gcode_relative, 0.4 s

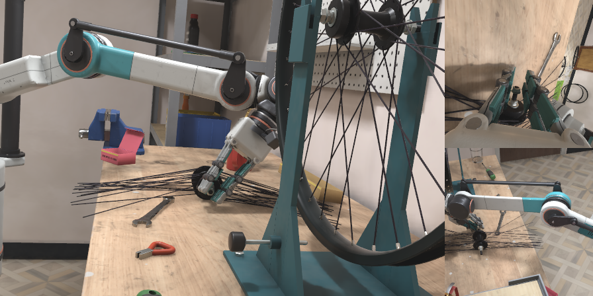R 796 125 42, -29 -51 -81, -64 -52 56, 23. Camera 1303 -673 275, -52 84 -15, 84 54 10

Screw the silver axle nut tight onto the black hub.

G91 G1 X0.7 Y-0.1 Z-0.7 A3.0 B-3.7 C0.0 S23.1
